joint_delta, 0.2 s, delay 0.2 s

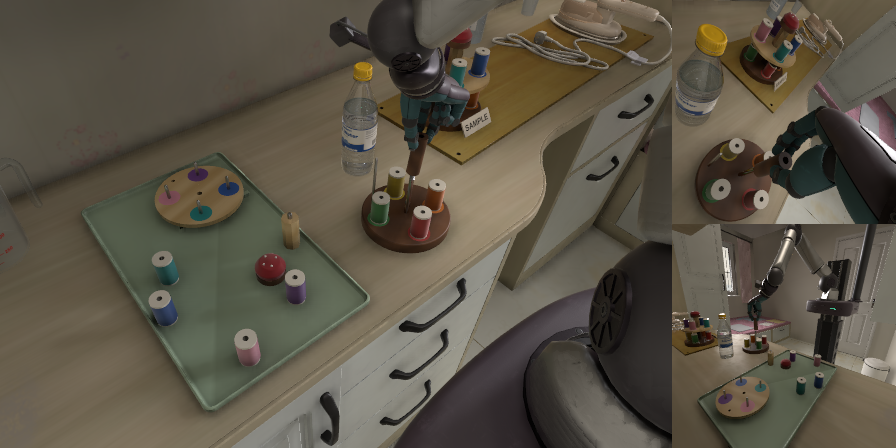R joints 53 43 44 113 89 -55 -55, 474 -225 180, 0 0 -100, 26 -97 0, 12, tips 15 32 124, 23 58 125, 6 61 125, -10 42 56, -22 41 51. Torso joints 754. Base. Camera 80 247 613, 54 -43 -72, -61 -79 2

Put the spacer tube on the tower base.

R469511488490488468513488t500513496i499493498m499492496r500501499l501500501 B500500500
